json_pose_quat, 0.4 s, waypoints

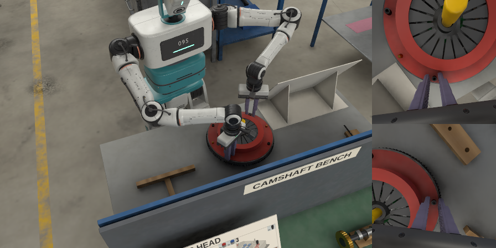R 517 2 62, 0 0 -100, 32 -95 0, 22. L 366 221 62, 0 0 -100, -58 -82 0, 22. Base. Camera 1160 -504 1203, -59 29 -75, 49 87 -5
{"right": {"position": [0.517, 0.002, 0.062], "rotation": [0.001, -0.987, -0.164, 0.001], "gripper": 0.022}, "left": {"position": [0.366, 0.221, 0.062], "rotation": [0.000, -0.953, 0.302, -0.002], "gripper": 0.022}, "base": [0.000, 0.000, 0.000]}

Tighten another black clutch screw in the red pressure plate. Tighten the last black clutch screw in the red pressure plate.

{"right": {"rotation": [0.001, -0.987, -0.163, 0.001], "gripper": 0.003}, "left": {"rotation": [0.000, -0.952, 0.305, -0.002], "gripper": 0.000}}
